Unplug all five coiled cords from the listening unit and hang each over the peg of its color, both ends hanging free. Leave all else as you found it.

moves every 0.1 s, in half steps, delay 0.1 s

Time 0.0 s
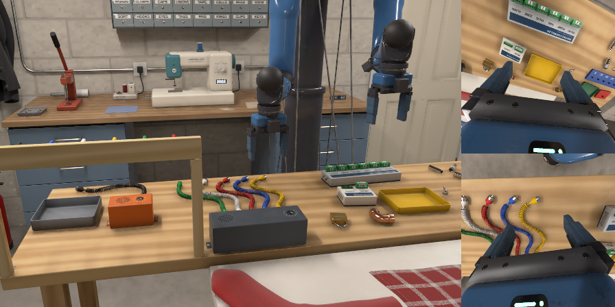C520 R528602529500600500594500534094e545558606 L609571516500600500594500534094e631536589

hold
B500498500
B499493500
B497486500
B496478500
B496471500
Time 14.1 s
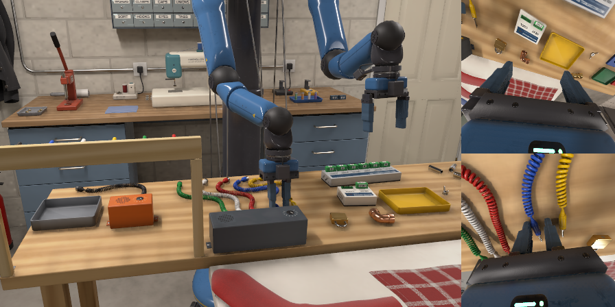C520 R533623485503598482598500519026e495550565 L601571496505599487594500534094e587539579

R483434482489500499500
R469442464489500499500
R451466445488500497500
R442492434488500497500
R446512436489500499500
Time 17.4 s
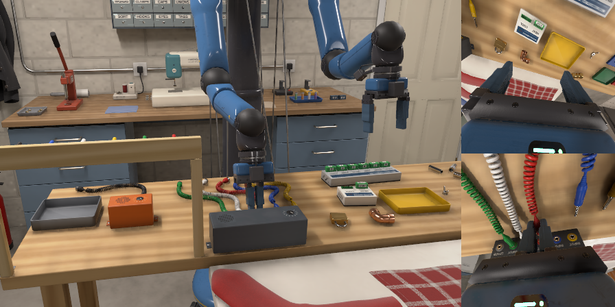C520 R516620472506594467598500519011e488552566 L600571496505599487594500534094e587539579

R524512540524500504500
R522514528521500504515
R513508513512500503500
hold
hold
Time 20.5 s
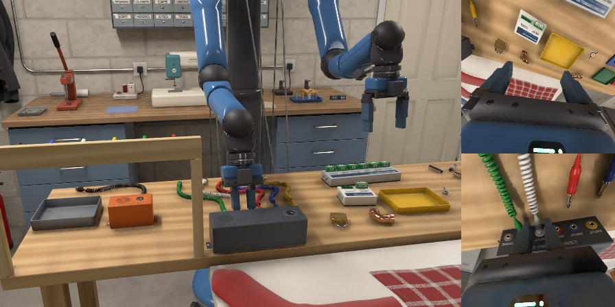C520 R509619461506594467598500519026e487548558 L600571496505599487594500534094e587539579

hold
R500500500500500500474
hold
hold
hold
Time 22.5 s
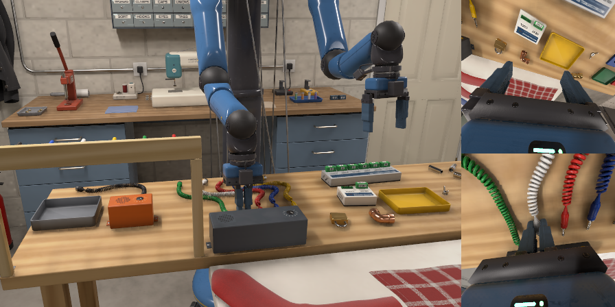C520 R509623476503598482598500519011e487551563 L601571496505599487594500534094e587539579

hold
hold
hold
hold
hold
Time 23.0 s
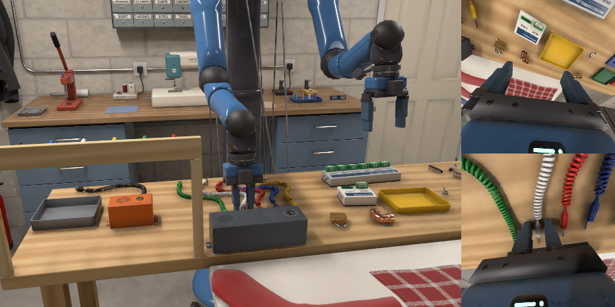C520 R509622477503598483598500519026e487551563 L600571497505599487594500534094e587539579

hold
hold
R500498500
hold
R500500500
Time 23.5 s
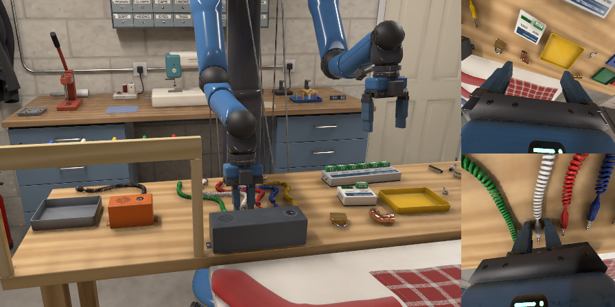C520 R509622476503598483598500519026e487551563 L600571497505599487594500534094e587539579

hold
hold
R500470500494500499500
R496440495489500499500
R483434478488500497500
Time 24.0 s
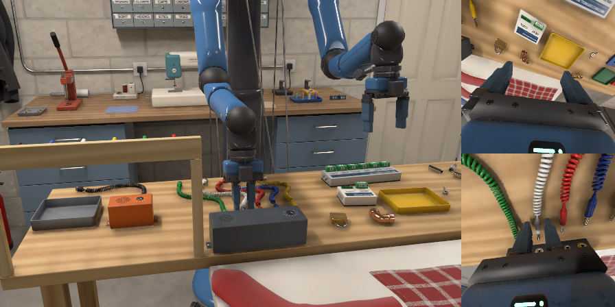C520 R509618476504598480598500519026e487551564 L600571496505599487594500534094e587539579

R466446458485500497500
R460476443485500497500
R461510439488500497500
R477534452492500499500
R495544471494500499500
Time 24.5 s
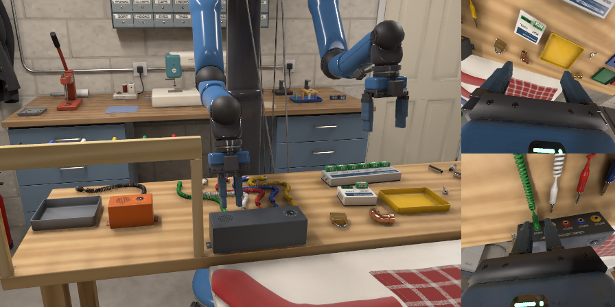C520 R500612463507594468598500519026e484550562 L600571497505599487594500534094e587539579

R502538483
R502526493
R502512496
hold
hold
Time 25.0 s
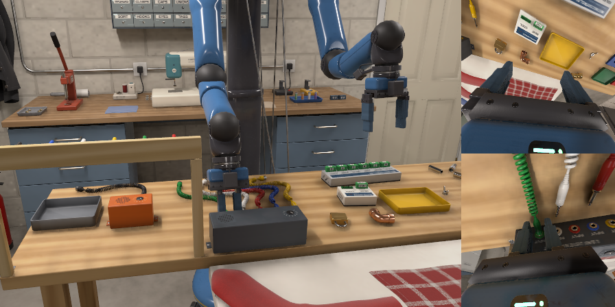C520 R500620460507594466598500519026e484548557 L601571497505599487594500534094e587539579

R498500501500500500474
hold
hold
R501498502
hold
hold
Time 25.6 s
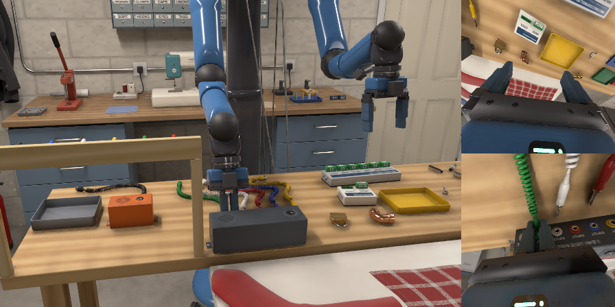C520 R500620460507594466598500519012e484548557 L600571496505599487594500534094e587539579

hold
hold
hold
R498498517
R495500535
R491500553504500502500
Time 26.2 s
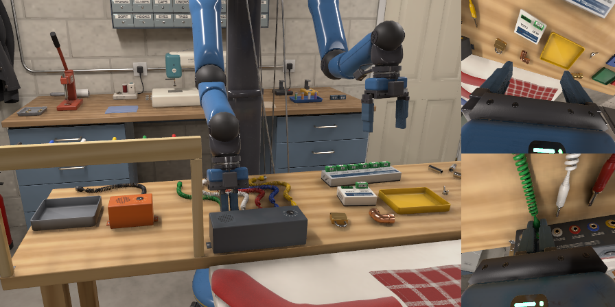C520 R500620461507594466598500519011e484549558 L600571496505599487594500534094e587539579

R486502562511500501500
R483512552524500504500
R481518525531500506515
R489512506521500504500
hold
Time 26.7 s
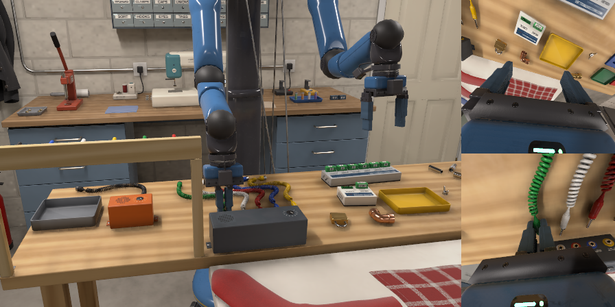C520 R496622472504598480598500519011e483550561 L600570497505599486594500534094e587539579

R500504497503500500500
hold
hold
hold
hold
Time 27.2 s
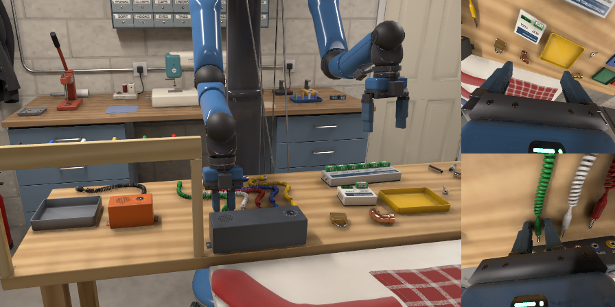C520 R496623471503598482598500519026e483549559 L600571496505599487594500534094e587539579

hold
hold
hold
R503460508501492502500
R511424520502484503500
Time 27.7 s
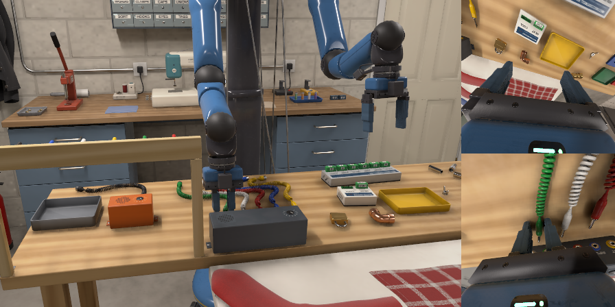C520 R496620471503598483598500521026e483550560 L600571496505599487594500534094e587539579

R531426542505480503500
R555448563505478503500
R570476575505476503500
R576494580505476503500
R580502582505478503500
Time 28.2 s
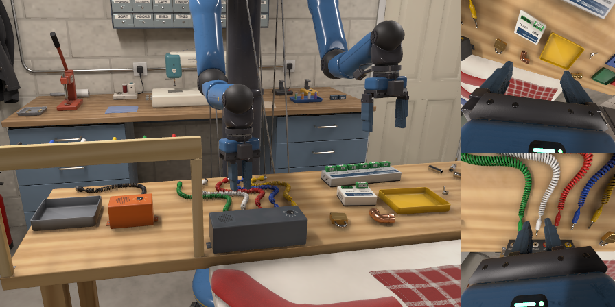C520 R509608486503599487592502539026e485553569 L600571497505599487594500534094e587539579

R580502582505478503500
R578502581505478503500
R578500581504478502500
R579500583506478501500
R578502579507478502500
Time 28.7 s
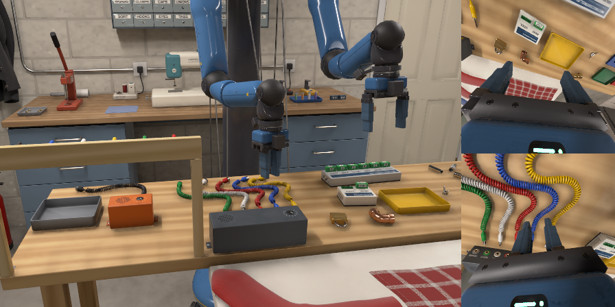C520 R530608508502600491582504557026e488556581 L600571496505599487594500534094e587539579

R568502569505480503500
R555500556504484502500
R531500532503490500500
R510500510
hold
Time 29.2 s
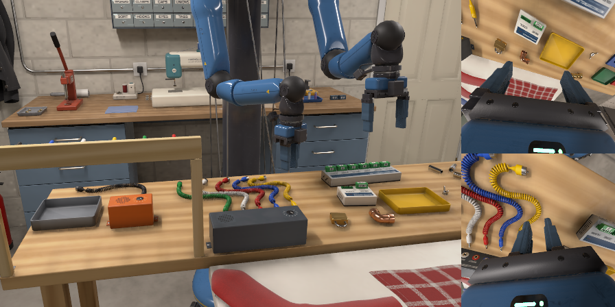C520 R544608522500600494573504568026e490556584 L601571496505599487594500534094e587539579

R500500500
R498504501502498499500
R490520510503486500500
R482540519504472502500
R484552518506466501500
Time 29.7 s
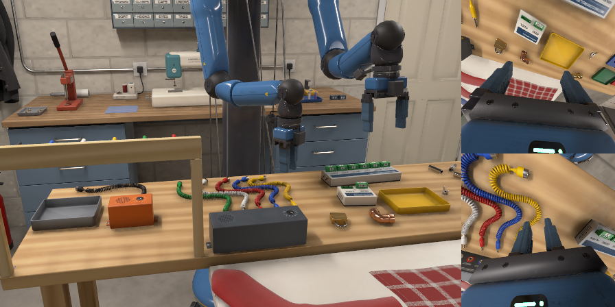C520 R543612523501600496568502574026e490557585 L601571496505599487594500534094e587539579

R489552512506466501500
R494544505504478502500
R498534501
R502518499
hold
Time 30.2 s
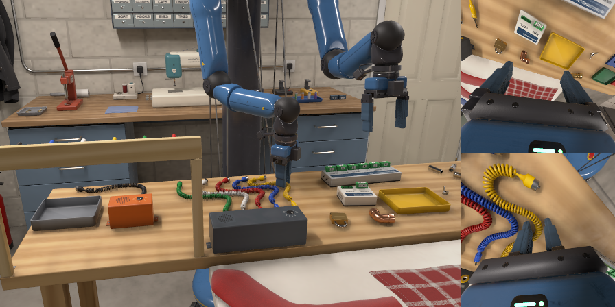C520 R540624526500600500552500586026e489557586 L600571496505599487594500534094e587539579

hold
R500498503500500500474
hold
R500500500
hold
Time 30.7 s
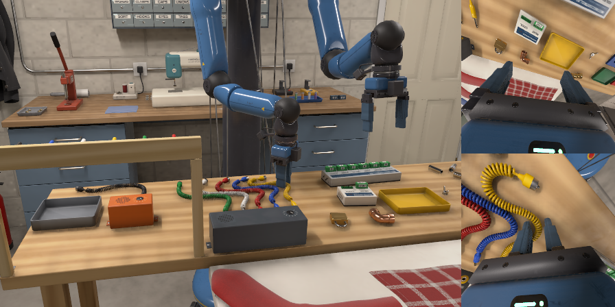C520 R541624526500600500552500586026e489557586 L600571497505599487594500534094e587539579

hold
hold
hold
hold
hold
R497472500494498499500
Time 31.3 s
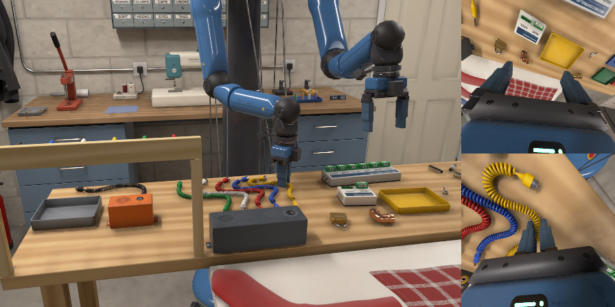C520 R541624525500600500552500585013e489557586 L600571496505599487594500534094e587539579

R495444497489496499500
R492422496486492498500
R491410495482492499500
R489398493479492499500
R489392493480490501500
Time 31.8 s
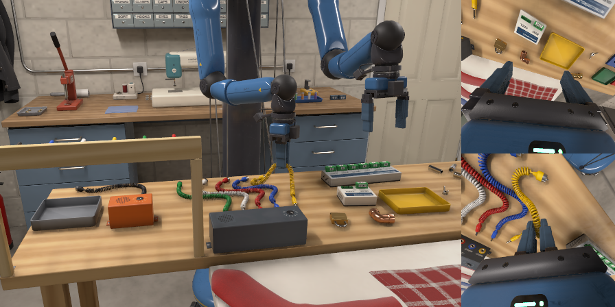C520 R539605524502599487547511588013e485558590 L600571496505599487594500534094e587539579

R491390492480490501500
R488392492479490499500
R480396488479490499500
R471398482477492500500
R458404472477492500500
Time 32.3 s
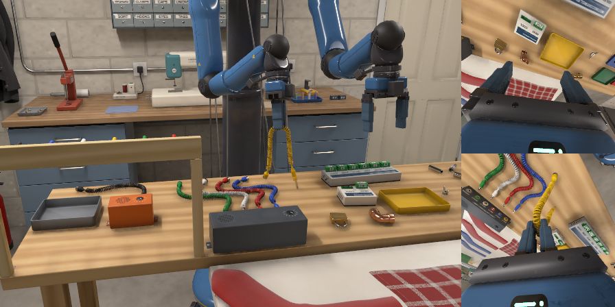C520 R535575521505594467539528588013e484558592 L601571496505599487594500534094e587539579

R443414464479490499500
R430432456479490499500
R419450452480490501500
R412466447487490503500
R408480445495490507500
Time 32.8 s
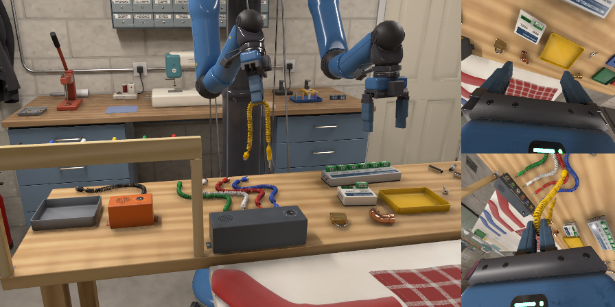C520 R516556510510587451531544584013e482558592 L600571496505599487594500534094e587539579

R407492444501490507500
R408500445502490506500
R408502445501490507500
R407500444502490509500
R407500444503490508500
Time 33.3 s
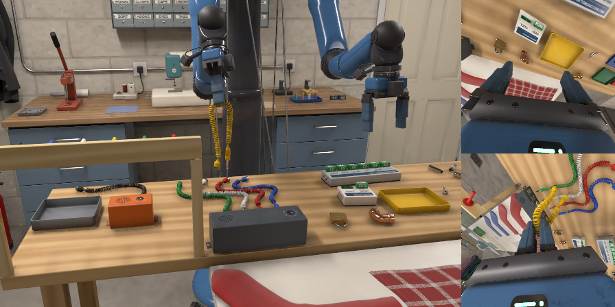C520 R491555495510587452519545587013e480557583 L601571496505599487594500534094e587539579

R405500445502490506500
R406500447501490507500
R408500445501490507500
R408500445501490507500
R408500443502490509500
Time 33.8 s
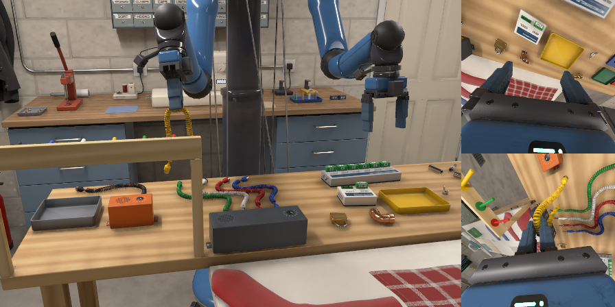C520 R465555480510589455507544589013e473553569 L600571496505599487594500534094e587539579

R411498440503490508500
R416498442502490506500
R425500444499490506500
R439500449499492506500
R455498459501494504500
